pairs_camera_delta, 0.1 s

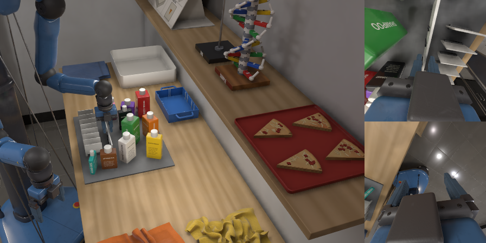R -451 293 1228, -4 80 59, -44 52 -73, 94. L -353 37 1703, -4 80 59, -94 16 -29, 20. Base. Camera 1133, 4 -80 -59

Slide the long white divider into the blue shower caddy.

R: position x=+0 y=+0 z=+0 | L: position x=+0 y=+5 z=+4 rotation rx=+0.0 ry=+0.1 rz=-0.1
